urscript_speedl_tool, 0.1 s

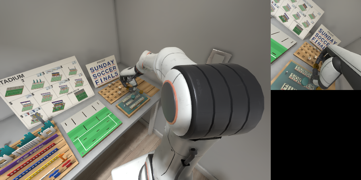R -47 545 572, 0 100 1, -72 -1 70, 9, tips 24 45 154, 25 87 157, 9 64 89, -15 60 80, -31 59 72. Camera 637, 0 70 72, 100 0 0

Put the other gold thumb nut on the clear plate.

speedl(in_tool([0.187, -0.130, 0.026, 0.00, 0.00, 0.00]), a=5)
rq_move(255)
set_thumb([0.000, 0.000, 0.000])
set_index([0.000, 0.000, 0.000])
set_middle([0.000, 0.000, 0.000])
set_ring([0.000, 0.000, 0.000])
set_little([0.000, 0.000, 0.000])
